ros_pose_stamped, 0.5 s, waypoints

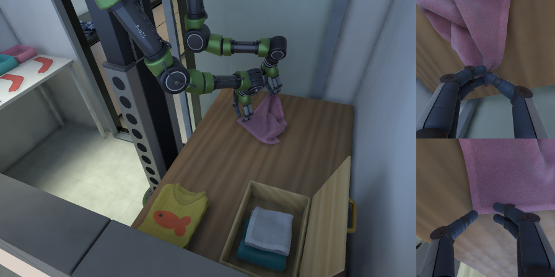R 296 164 39, 2 -1 -100, 89 -45 2, 26, tips 0 -23 145, 12 21 147, -12 21 146. L 380 343 87, 25 -4 -97, -85 46 -24, 0, tips 0 7 142, 12 -7 144, -12 -7 144. Base. Camera 659 -713 813, -39 61 -69, 87 48 -7
right_pose: {position: {x: 0.2963, y: 0.1636, z: 0.0386}, orientation: {x: 0.852, y: 0.523, z: 0.005, w: 0.012}}
right_gripper: {position: 0.0265}
right_thumb: {thumb_x: 0.0000, thumb_y: -0.0225, thumb_z: 0.1450}
right_index: {index_x: 0.0115, index_y: 0.0214, index_z: 0.1470}
right_middle: {middle_x: -0.0115, middle_y: 0.0206, middle_z: 0.1463}
left_pose: {position: {x: 0.3799, y: 0.3431, z: 0.0872}, orientation: {x: -0.511, y: 0.850, z: -0.084, w: 0.097}}
left_gripper: {position: 0.0000}
left_thumb: {thumb_x: 0.0000, thumb_y: 0.0067, thumb_z: 0.1419}
left_index: {index_x: 0.0115, index_y: -0.0073, index_z: 0.1443}
left_middle: {middle_x: -0.0115, middle_y: -0.0070, middle_z: 0.1444}
base: {forward: 0.0000, left: 0.0000, turn_left: 0.000}

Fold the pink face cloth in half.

right_pose: {position: {x: 0.2972, y: 0.1685, z: 0.0196}, orientation: {x: 0.852, y: 0.523, z: 0.005, w: 0.011}}
right_gripper: {position: 0.0267}
right_thumb: {thumb_x: 0.0000, thumb_y: -0.0226, thumb_z: 0.1450}
right_index: {index_x: 0.0115, index_y: 0.0206, index_z: 0.1465}
right_middle: {middle_x: -0.0115, middle_y: 0.0208, middle_z: 0.1462}
left_pose: {position: {x: 0.3797, y: 0.3429, z: 0.0874}, orientation: {x: -0.511, y: 0.850, z: -0.084, w: 0.097}}
left_thumb: {thumb_x: 0.0000, thumb_y: -0.0098, thumb_z: 0.1330}
left_index: {index_x: 0.0115, index_y: 0.0062, index_z: 0.1382}
left_middle: {middle_x: -0.0115, middle_y: 0.0066, middle_z: 0.1382}
base: {forward: -0.0001, left: 0.0000, turn_left: 0.000}
